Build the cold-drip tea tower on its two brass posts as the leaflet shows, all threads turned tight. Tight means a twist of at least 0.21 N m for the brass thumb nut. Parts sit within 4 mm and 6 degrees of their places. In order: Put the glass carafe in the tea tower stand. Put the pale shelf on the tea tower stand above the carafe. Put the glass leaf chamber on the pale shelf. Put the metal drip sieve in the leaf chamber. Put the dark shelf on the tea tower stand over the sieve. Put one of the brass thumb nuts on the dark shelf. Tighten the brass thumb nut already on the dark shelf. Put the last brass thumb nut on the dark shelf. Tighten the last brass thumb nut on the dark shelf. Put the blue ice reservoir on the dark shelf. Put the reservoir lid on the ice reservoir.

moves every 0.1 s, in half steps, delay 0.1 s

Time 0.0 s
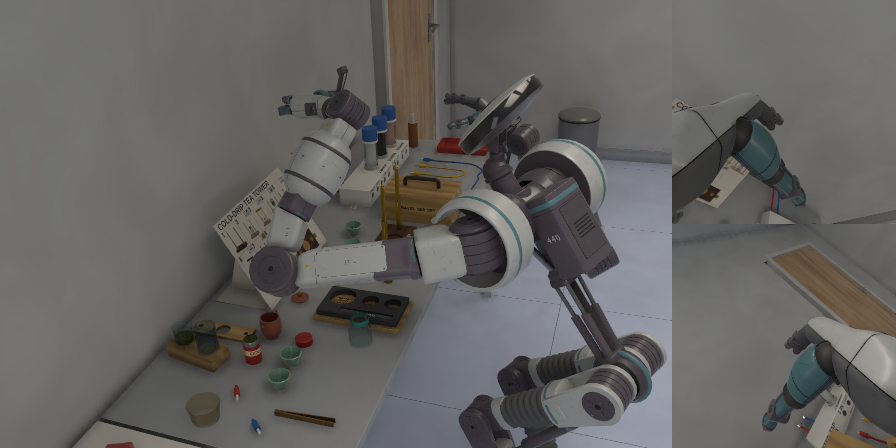C528 R575701813400494506508466594119t521486652i530630654m506630655e681808746 L466657736503520598599490499119t521513652i530370654m506370654e443726621

hold
L489500490497500501500
L469502476495498502500
L445504456492496503500
L428508442490496502500e501500419
L419510433486494502500e502496408
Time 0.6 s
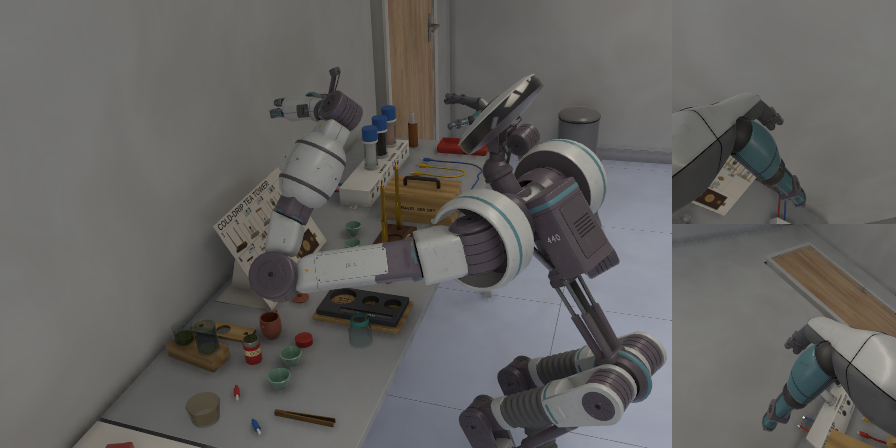C528 R575701813400494506508466594119t521486652i530630654m506630655e681808746 L456658729501525597600491501119t521514652i530370654m506370654e443727610

L418512430486494502500e507494410
L421516429483494503500e510496409
L422520430483494503500
L423524428481492502500
L425526429481492502500
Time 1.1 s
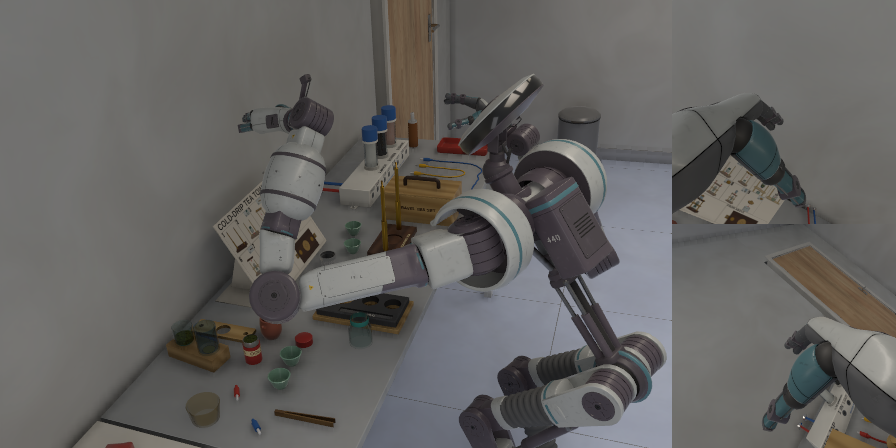C528 R575701813400494506508466594119t521486652i530630654m506630655e681808746 L436663711496539592600494507119t521514652i530370654m506370654e445726588

L427526430481492502500e519490423
L427528430479492501500e521486424
L425528429478492500500
L424524431476492500500
L423524435474490499500
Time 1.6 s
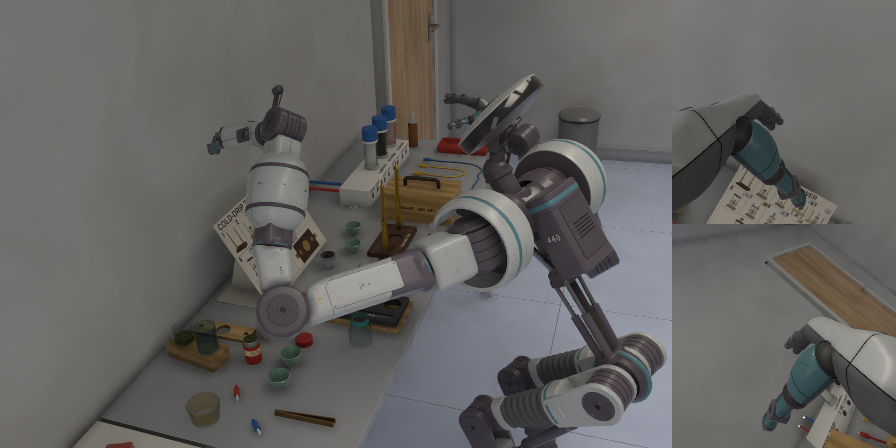C528 R575701813400494506508466594119t521486652i530630654m506630655e681808746 L416670692490555583599497514119t521514652i530370654m506370654e450723570

L419520437472490498500
L418516439470488497500
L418512439470488499500e499478497
L426510450472490498500e497476507
L443506462477492498500
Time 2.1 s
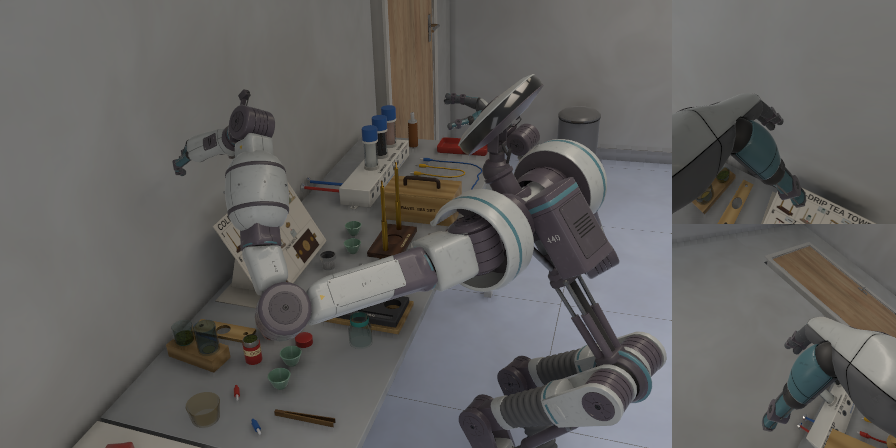C528 R575701813400494506508466594119t521486652i530630654m506630655e681808746 L396675676485574566597499523119t521514652i530370654m506370654e451719568

L466502479486494498500
hold
L498500499
hold
hold
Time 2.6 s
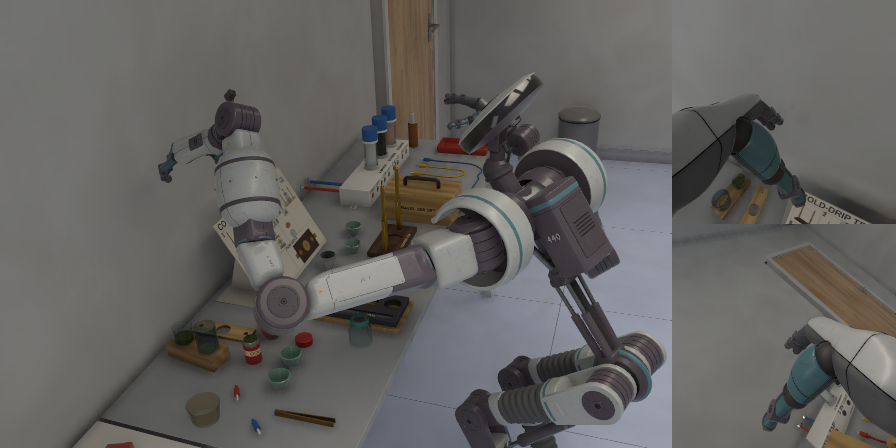C528 R575701813400494506508466594119t521486652i530630654m506630655e681808745 L391676673484578561597499525119t521514652i530370654m506370654e450717570

B499501500
B498503500
B496506500
B494510499
B492514499
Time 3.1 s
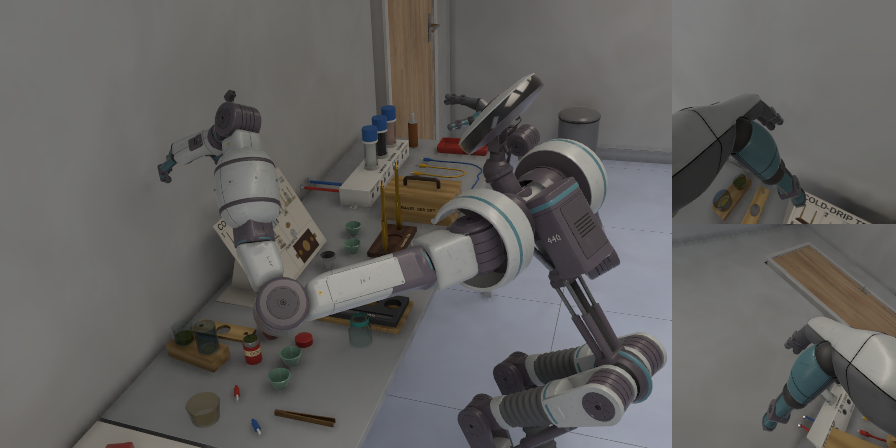C528 R575701811400494506508466594119t521486652i530630654m506630655e680808743 L391676671484578561597500526119t521514652i530370654m506370654e450717567

B490517499
B488520499
B486523498
B484526498
B482528498
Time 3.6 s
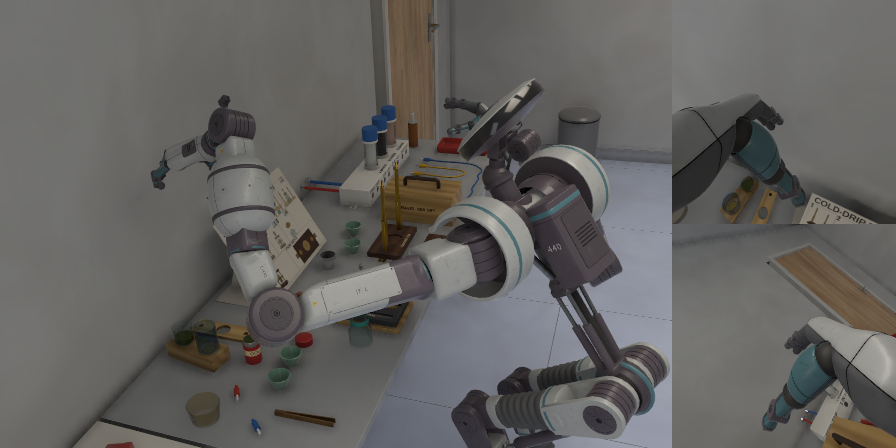C528 R573701799400494507508466594119t521486652i530630654m506630655e678808730 L389676660485578561597500525119t521514652i530370654m506370654e447717556

B481531498
B480533498
B479535498
B478537497
B477539497
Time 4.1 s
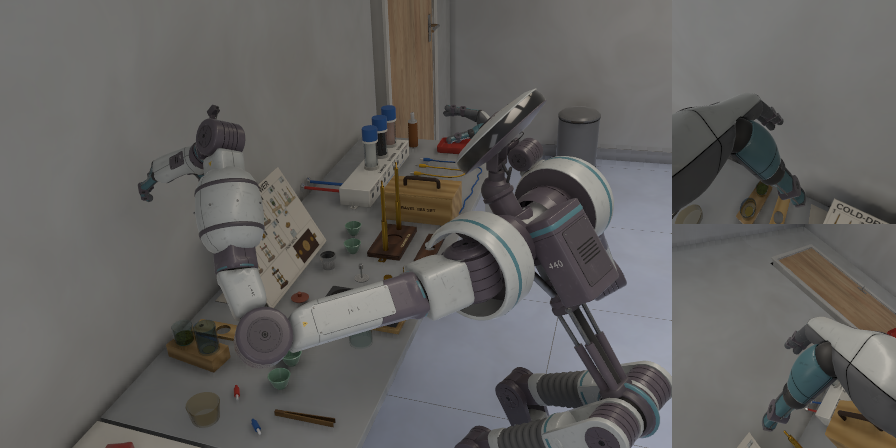C528 R570701780400494508509466594119t521486652i530630654m506630655e675808710 L385676642485578561597500524119t521514652i530370654m506370654e442717538

B476540497
B475541498
L500500500 B474541497
B474542497
B474542497
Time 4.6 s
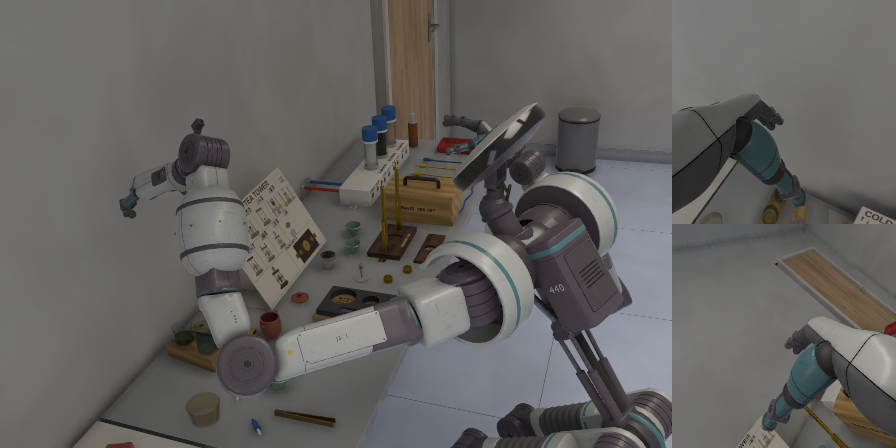C528 R567701756401494509510466594119t521486652i530630654m506630655e671808686 L380676620486578561597500523119t521514652i530370654m506370654e436717516

B474542497
B475542497
B475541497
B476540498
B476539498
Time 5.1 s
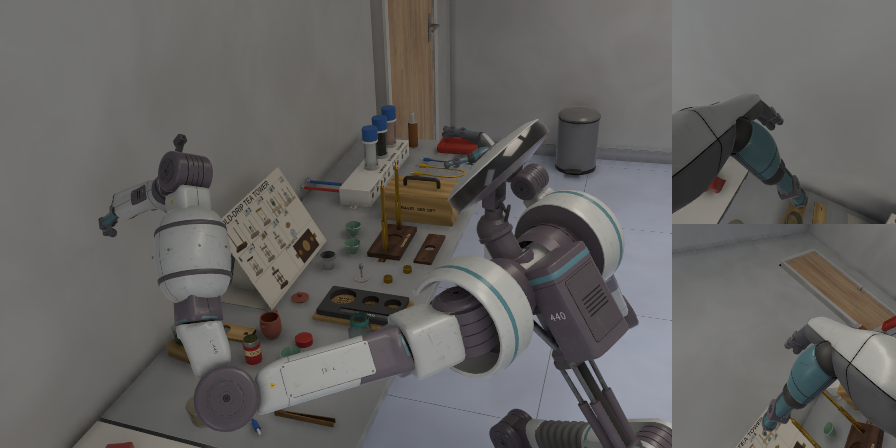C528 R563701732401494510511466593119t521486652i530630654m506630655e666808661 L374676599486578561597499522119t521514652i530370654m506370654e430717494

B477537498
B478536497
B480534497
B481532498
B482529498
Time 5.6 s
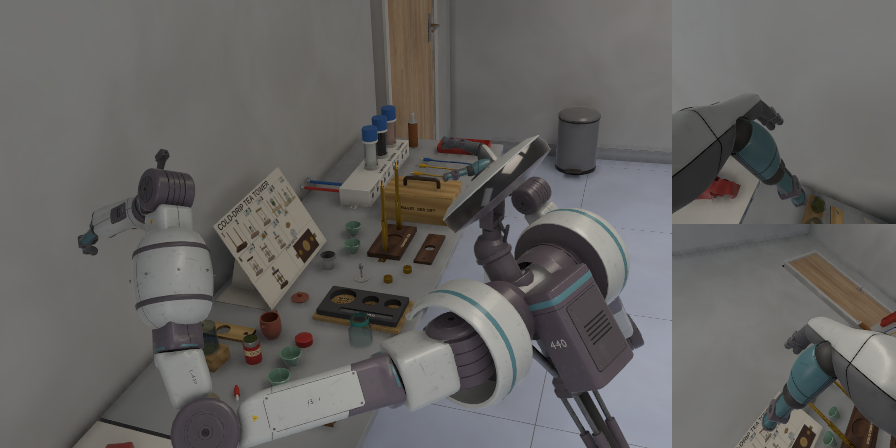C528 R559701712401494511512466593119t521486652i530630654m506630655e662808640 L370676580487578562598500521119t521514652i530370654m506370654e424717475

B484526498
B486523498
B488520499
B489517499
B491514499
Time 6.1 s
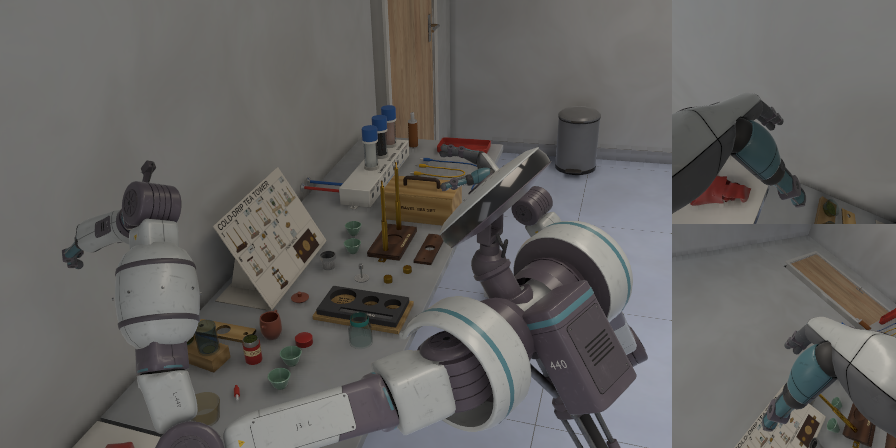C528 R557701699401494511512466593119t521486652i530630654m506630655e659808627 L366676568487578562598499521119t521514652i530370654m506370654e420717463

B493511499
B495508500
hold
hold
hold
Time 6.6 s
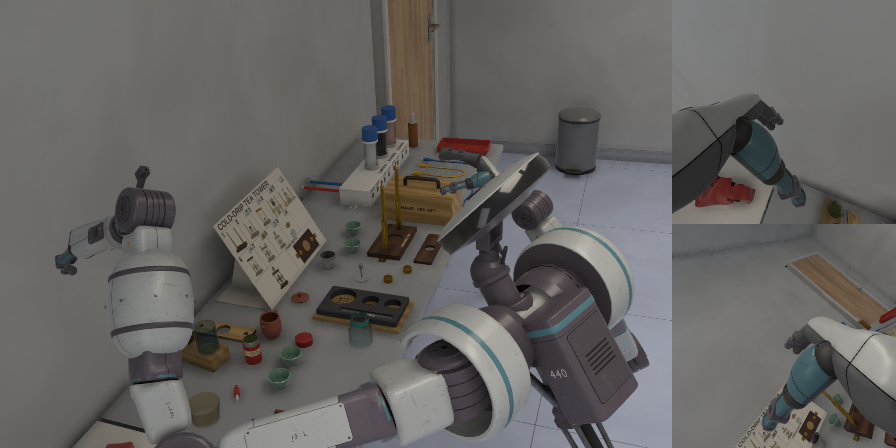C528 R556700695401494511512466593119t521486652i530630654m506630655e658808623 L366676564487578562598499521119t521514652i530370654m506370654e420717459

hold
hold
hold
hold
hold
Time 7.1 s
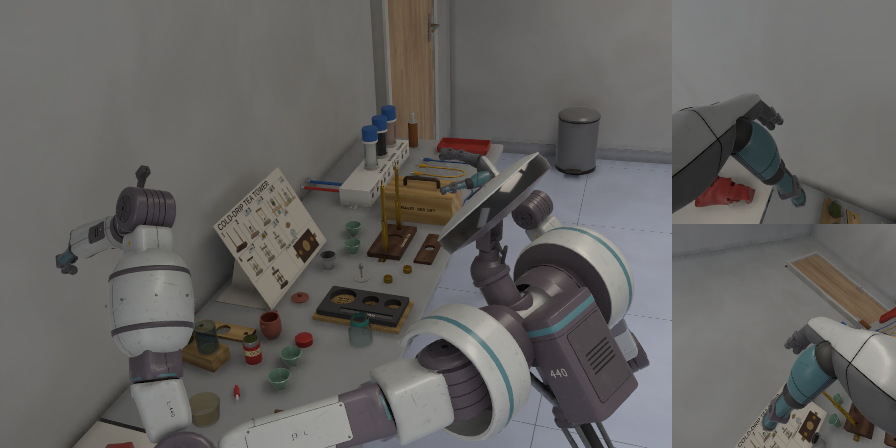C528 R556701695401494511512466593119t521486652i530630654m506630655e658808623 L366676565487578562598500521119t521514652i530370654m506370654e420717459

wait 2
R496498498499498502500
R494496495496494503500
R489496490493492506500
R485494489491488509500e501496507
R479490483490484513500e502494510
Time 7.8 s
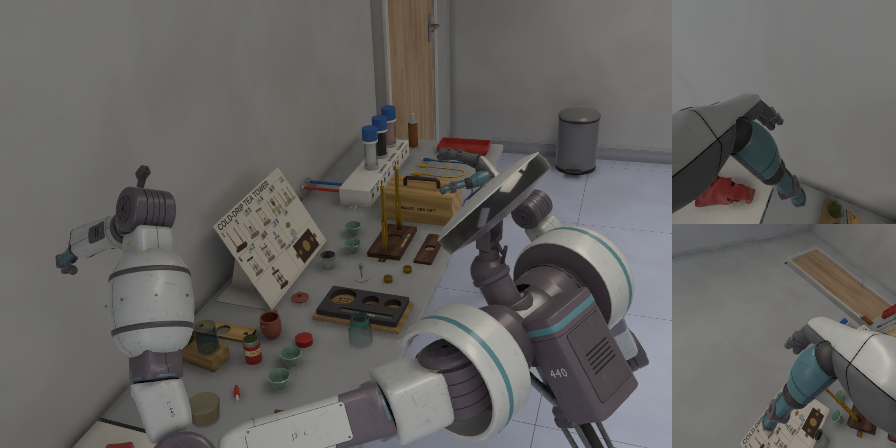C528 R555700694401492507509470595119t521486652i530630654m506630655e658808624 L366676565487578562598500521119t521514652i530370654m506370654e419717459

R476488480487480514500e505490513
R474486476482476514500e499490515
R470484475479472517500e500488518
R469482472475468519500e500488520
R469480468473466520500e501488521
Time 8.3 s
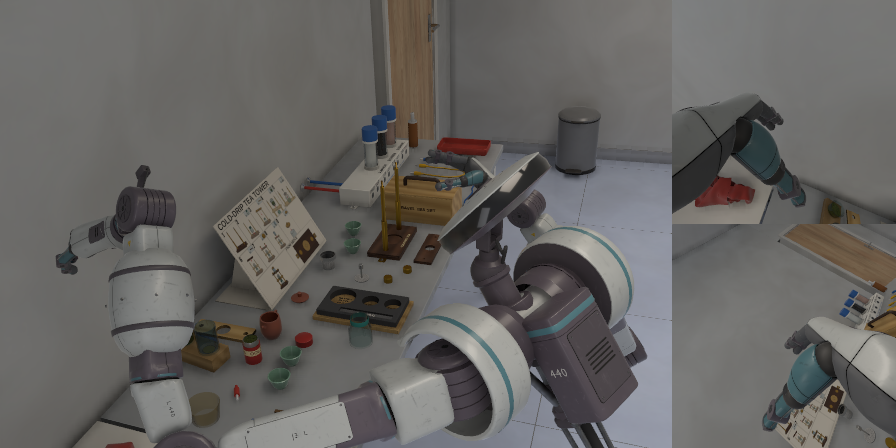C528 R548696688403478489493484598119t521486652i530630654m506630655e658805628 L366676565487578562598500521119t521514652i530370654m506370654e420717459

R469478468468464520500e500486522
R468476465464460520500e501482525
R468478465459458521500e501482525
R470476466457454521500e502482528
R471476468452452522500e502480529
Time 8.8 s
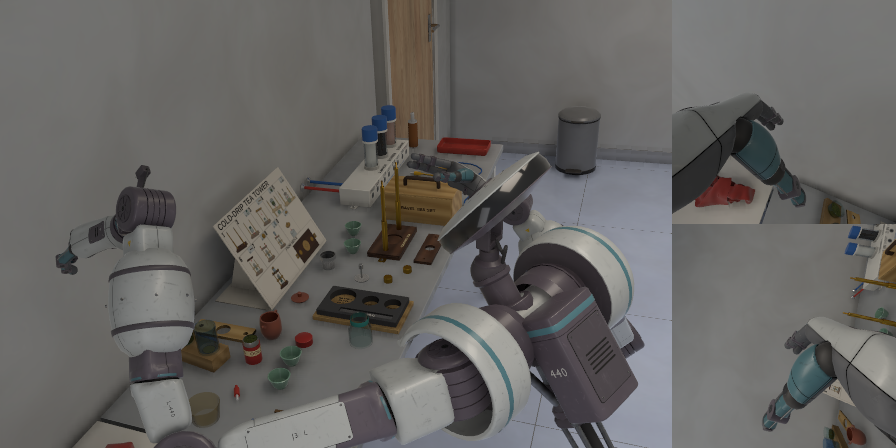C528 R540689678417454469460510591119t521486652i530630654m506630655e657801634 L366676565487578562598500521119t521514652i530370654m506370654e420717459

R473474472447452519500e502476529
R474476476443450517500e502474529
R473478478439448516500e502472532
R473480483434446513500e502474532
R473480487430446511500e502470532
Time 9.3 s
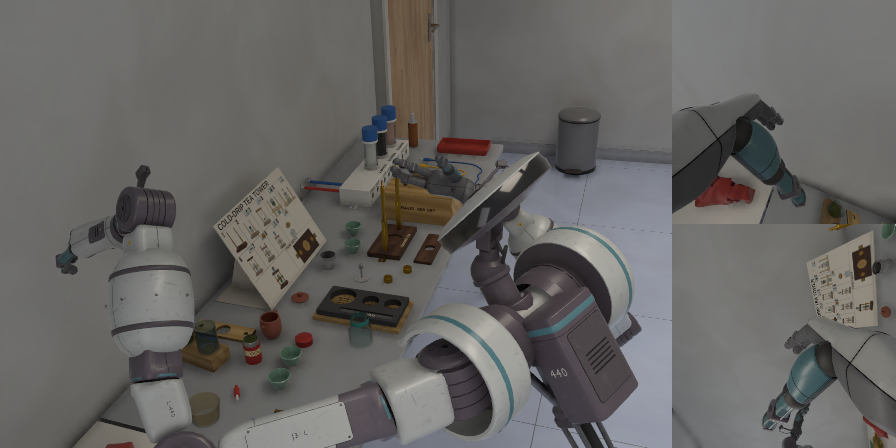C528 R534681671443424468422537551119t521486652i530630654m506630655e657795642 L366676564487578562598500521119t521514652i530370654m506370654e420717459

R474486494428446508500e502470532
R471490500424446506500e504468533
R469496505421444503500e504466533
R465500508420446500500e505464531
R464508512417446498500e504464529
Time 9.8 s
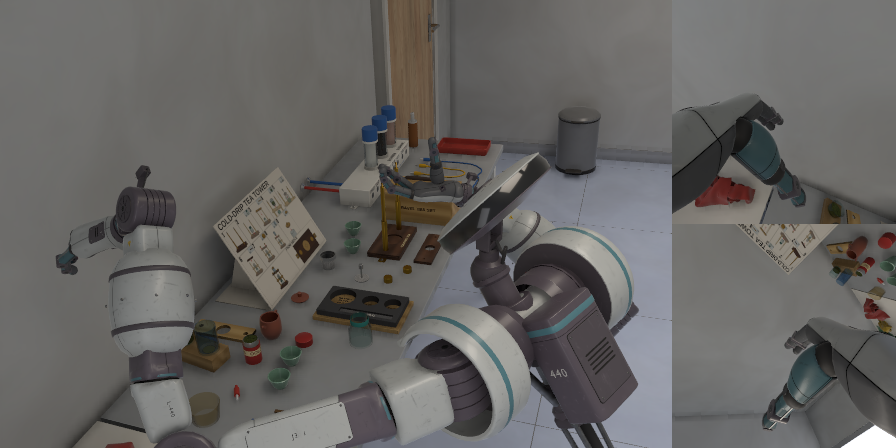C528 R528678672457410497411543488119t521486652i530630654m506630655e658789648 L366676565487578562598500521119t521514652i530370654m506370654e419717459

R460512514414446495500e506462529
R458518518412448494500e506462529
R458524518411450491500e506460529
R457534520410452488500e510460527
R458538518408452488500e510460525
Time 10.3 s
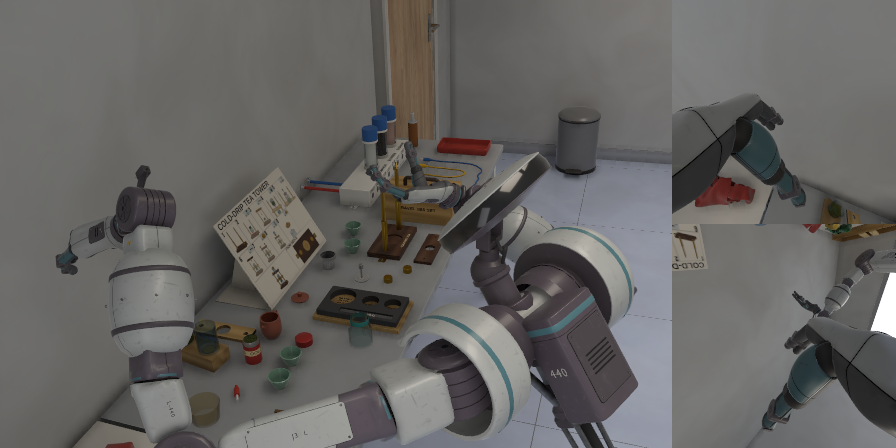C528 R516683678443431544436504423119t521486652i530630654m506630655e659778657 L366676565487578562598500521119t521514652i530370654m506370654e419717459

R459544516407454487500
R460548514408458485500
R462552515408462483500
R465554512408464485500
R469556510406466484500
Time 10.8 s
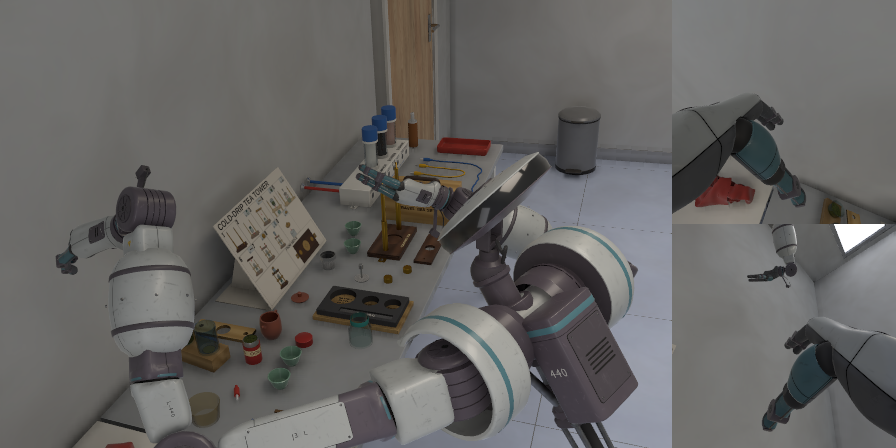C528 R506696683420477555462449423119t521486652i530630654m506630655e661770661 L366676565487578562598500521119t521514652i530370654m506370654e420717459

R473558510408470483500
R478558509408474483500
R481560507410478484500
R486558507413482483500
R489556508417484483500
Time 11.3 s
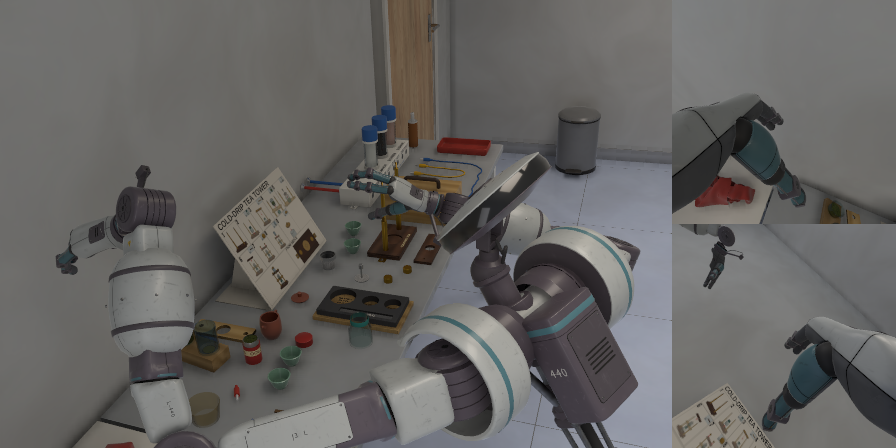C528 R498715684408529526465408482119t521486652i530630654m506630655e664759666 L366676565487578562598500521119t521514652i530370654m506370654e420717459

R492552507419488484500
R495550506421492485500
R499550506423494486500
R501548507427496485500
R504544506431498487500
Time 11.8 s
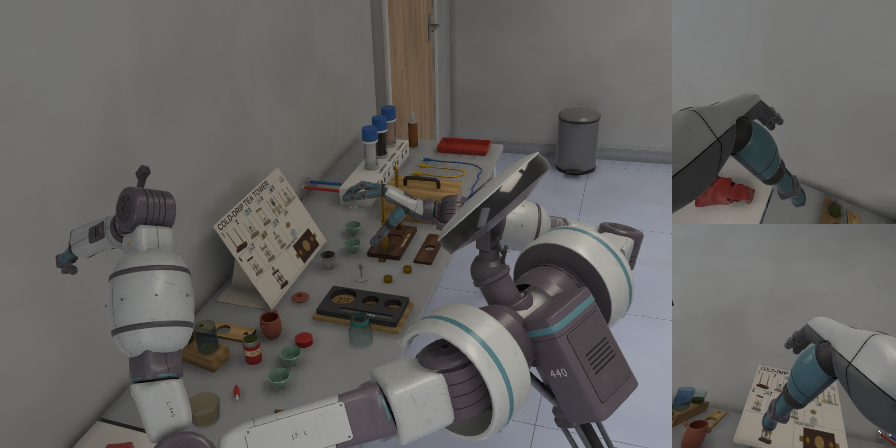C528 R497729684412547489453422542119t521486652i530630654m506630655e667751668 L366676565487578562598500521119t521514652i530370654m506370654e420717459

R506540507435500487500
R506538507440502487500
R506534507446502488500e512476503
R508532506450502489500e510476502
R508530506453504491500e510478502
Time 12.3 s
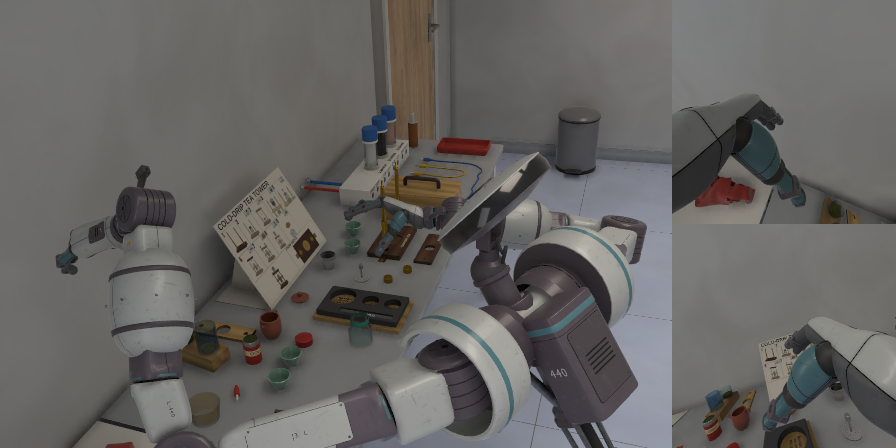C528 R498738684417543464447460575119t521486652i530630654m506630655e669745669 L366676565487578562598500521119t521514652i530370654m506370654e420717459

R509528504460504492500
R508522506466504493500
R506518505470504493500
R505516503475504492500e502488501
R505512503480502495500
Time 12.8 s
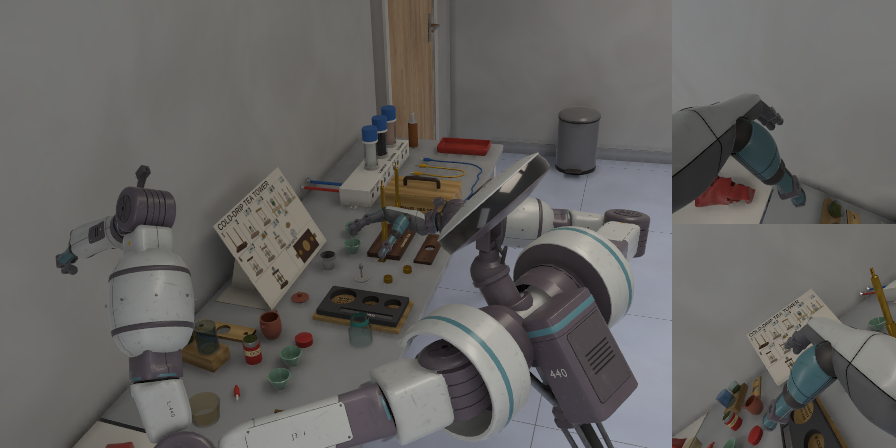C528 R500744685418534454448490585119t521486652i530630654m506630655e671743669 L366676565487578562598500521119t521514652i530370654m506370654e419717459

R504508502486502498500
R502508501490502498500
hold
hold
hold
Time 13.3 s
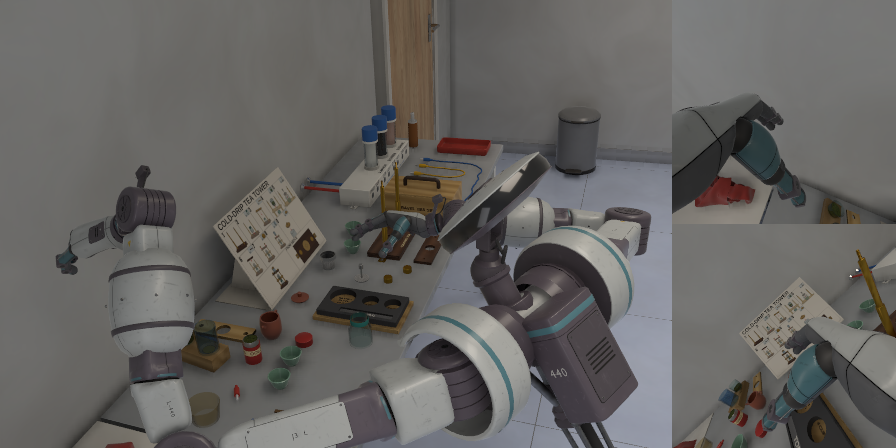C528 R501746685418532452449500586119t521486652i530630654m506630655e671742669 L366676565487578562598500521119t521514652i530370654m506370654e420717459

hold
Ri501500500
Ri502500500m502500500
Ri503500500m503500500
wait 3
Ri501500500
hold
R499504497501496498500t500503501i501494501m500497500
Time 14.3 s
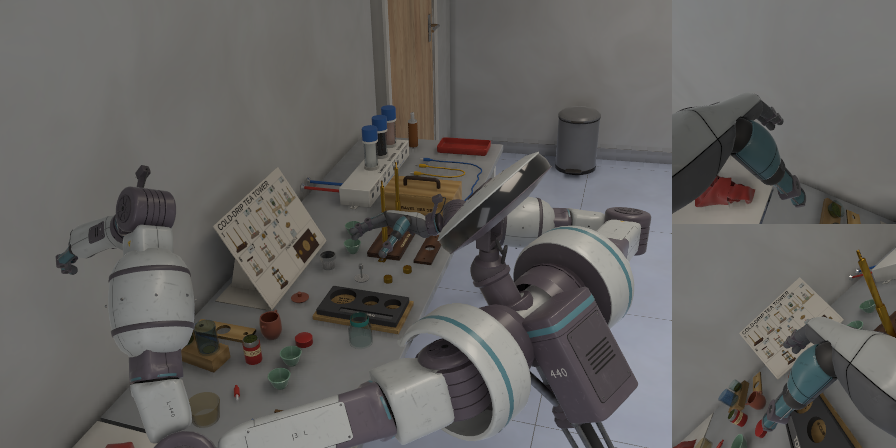C528 R501746685418532452449500586119t521486652i534629654m509630655e671742669 L366676565487578562598500521119t521514652i530370654m506370654e420717459

R496508494503492493500t500506501i500490501m500493500
R493512488508486488500t500510501i500488500m500490500
R488516479510480483500t500511501i500489500m500489500
R487520472514476480500t500511500i500490500m500489500
R486524469516474481500t500511500i500494500m500489500
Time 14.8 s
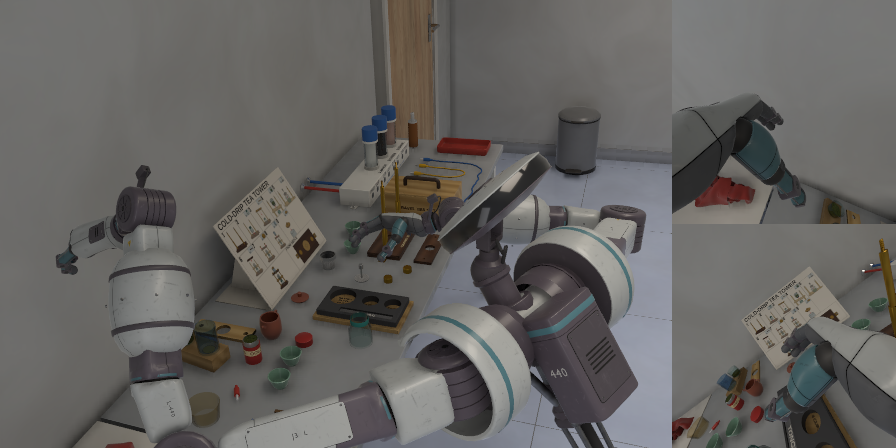C528 R499750681430544444438500578095t522499654i534613655m509617654e667742671 L366676565487578562598500521119t521514652i530370654m506370654e420717459

R488524465518474482500t500510500i500495500m500489500e465508517
R492526461518474482500t500504500i500496500m500495500
R499530451519474483500t500504500m501496500
R508538437518474484500t500504500i500497500
R514544429518474484500t500499500i500499500m500499500
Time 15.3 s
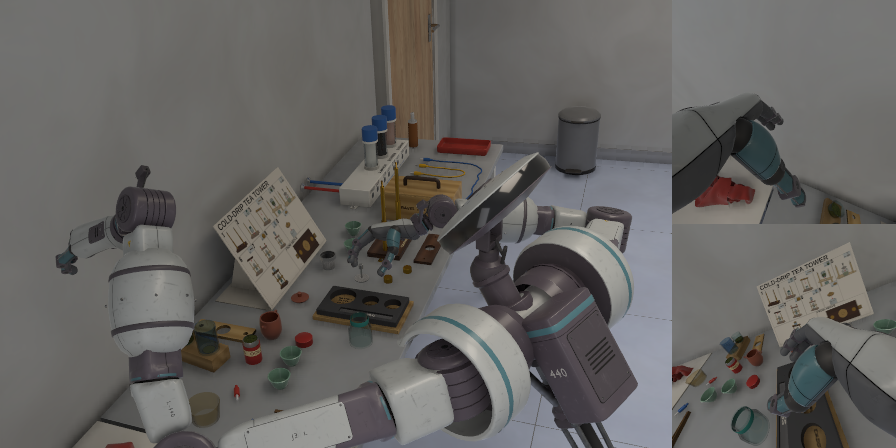C528 R499758669451562439422500562077t522509653i534607655m509607654e660744674 L366676565487578562598500521119t521514652i530370654m506370654e419717459

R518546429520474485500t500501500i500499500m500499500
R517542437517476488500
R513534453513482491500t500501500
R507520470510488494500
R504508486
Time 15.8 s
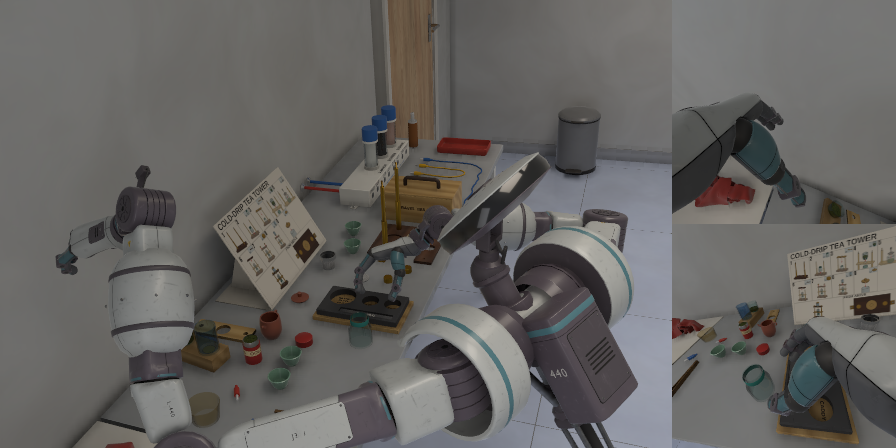C528 R503768655468574441412500548076t522510653i534606655m509606655e658745675 L366676565487578562598500521119t521514652i530370654m506370654e419717459

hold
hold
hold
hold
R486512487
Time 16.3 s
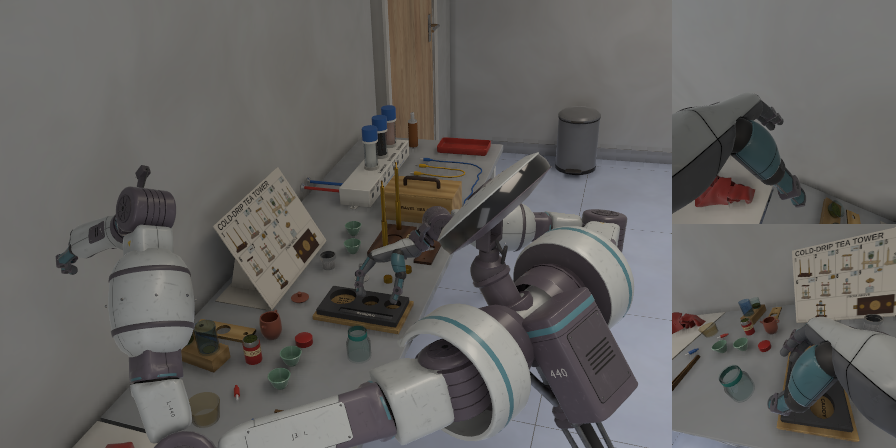C528 R503768655469575442412500547076t522510653i534606655m509606655e658745675 L366676565487578562598500521119t521514652i530370654m506370654e419717459

R472526471e473520505
R458542453
R451546448
R460546450499500502500
R471538459
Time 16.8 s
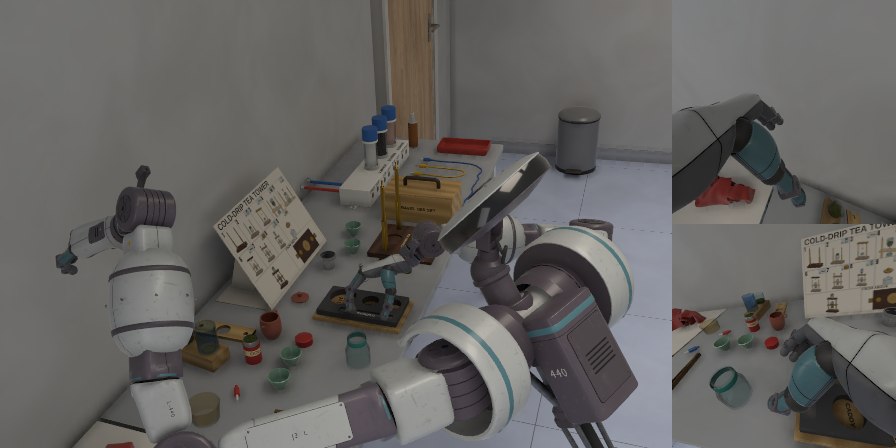C528 R494778644469575441412500547075t522510653i534606655m509606655e648754675 L366676565487578562598500521119t521514652i530370654m506370654e420717459

R481532469
R486526473
R491516482
hold
hold
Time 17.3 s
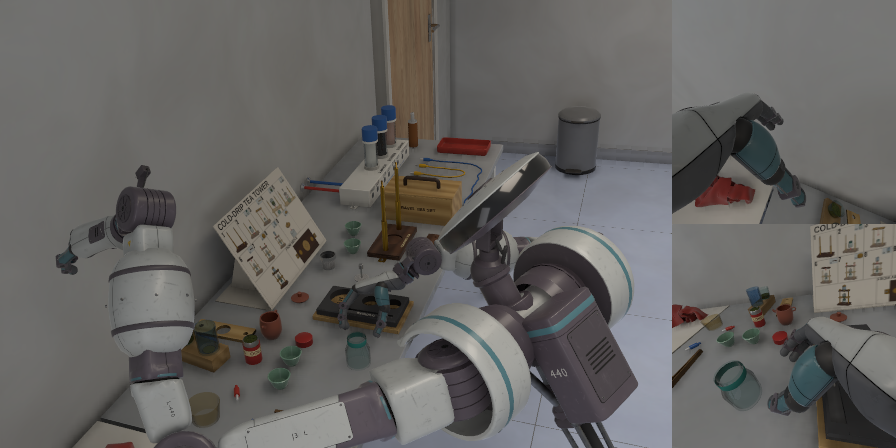C528 R490783639468574441412500547075t522510653i534606655m509606655e645760674 L366676565487578562598500521119t521514652i530370654m506370654e420717459

hold
R507488512
R513476524
R517468535
R520466538
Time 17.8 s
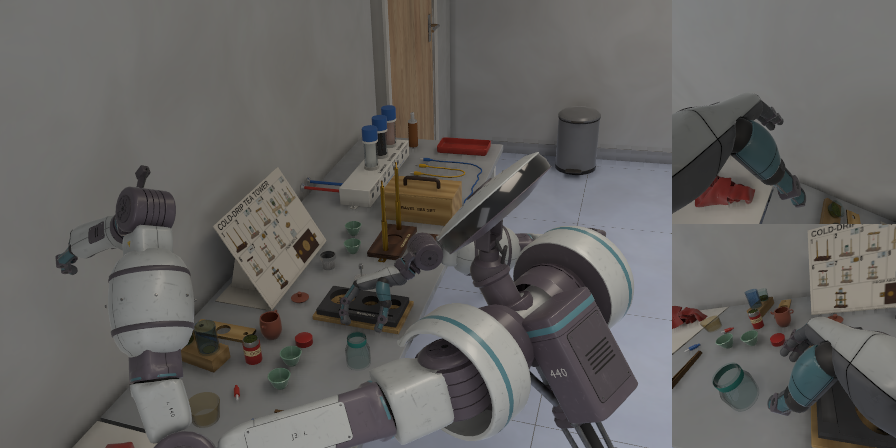C528 R492780642468574441412500547075t522510653i534606655m509606655e646758675 L366676565487578562598500521119t521514652i530370654m506370654e420717459

R527458550
R532452559e533452505
R529458556
R521470541
R510486520
